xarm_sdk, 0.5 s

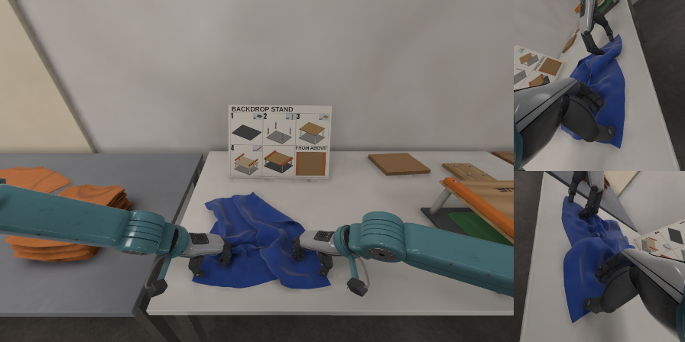R 459 -138 15, 0 -1 -100, 67 74 -1, 46, tips 15 15 124, 21 77 125, 4 75 125. L 450 113 14, 0 0 -100, -52 85 0, 45, tips 15 -16 124, 21 -76 125, 4 -75 125. Base. Head 0 36. Camera 184 0 507, 81 0 -58, 0 -100 0
right.set_servo_cartesian([458.6, -137.8, 14.7, -179.6, 0.4, 137.9])
right.set_gripper_position(405)
right.move_thumb(14.6, 14.9, 124.4)
right.move_index(20.8, 76.6, 125.2)
right.move_middle(3.9, 74.8, 124.9)
left.set_servo_cartesian([450.2, 113.0, 14.5, -180.0, 0.3, -148.5])
left.set_gripper_position(397)
left.move_thumb(15.0, -16.0, 124.0)
left.move_index(20.8, -76.4, 125.0)
left.move_middle(3.8, -75.4, 124.8)
base.move(0.0, 0.0, 0.0)
head.move(-0.1, 35.5)

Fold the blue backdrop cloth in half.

right.set_servo_cartesian([457.6, -139.0, 9.7, -179.4, 0.2, 137.8])
right.set_gripper_position(187)
right.move_thumb(14.8, 22.3, 124.5)
right.move_index(20.8, 69.5, 125.2)
right.move_middle(3.9, 67.1, 124.9)
left.set_servo_cartesian([449.4, 114.0, 9.4, -180.4, 0.1, -148.4])
left.set_gripper_position(288)
left.move_thumb(14.8, -22.3, 124.0)
left.move_index(20.7, -71.1, 125.0)
left.move_middle(3.8, -67.8, 124.8)
base.move(0.0, -0.1, 0.0)
